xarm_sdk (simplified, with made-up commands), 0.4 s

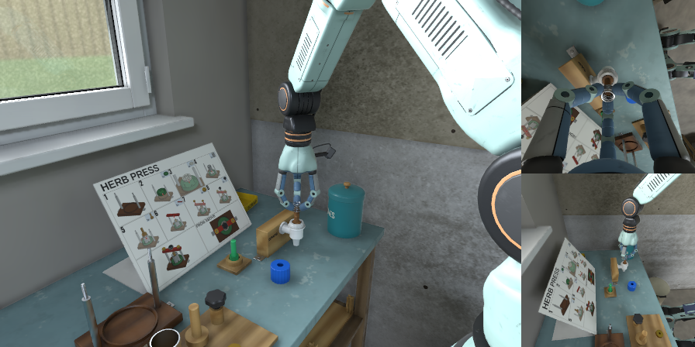R 445 -163 134, -1 0 -100, -66 75 1, 16, tips 0 -16 146, 14 8 146, -14 8 146. Base. Camera -55 407 495, 69 -63 -35, -68 -74 -2
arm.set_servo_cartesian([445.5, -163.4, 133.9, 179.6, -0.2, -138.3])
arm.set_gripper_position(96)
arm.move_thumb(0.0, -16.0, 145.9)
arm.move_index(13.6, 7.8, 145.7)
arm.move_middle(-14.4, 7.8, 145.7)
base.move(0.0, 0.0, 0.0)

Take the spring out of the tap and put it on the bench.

arm.set_servo_cartesian([443.2, -124.2, 144.7, 179.7, -0.1, -132.2])
arm.set_gripper_position(7)
arm.move_thumb(0.0, -8.1, 142.4)
arm.move_index(3.6, 2.0, 140.5)
arm.move_middle(-3.0, 1.7, 140.0)
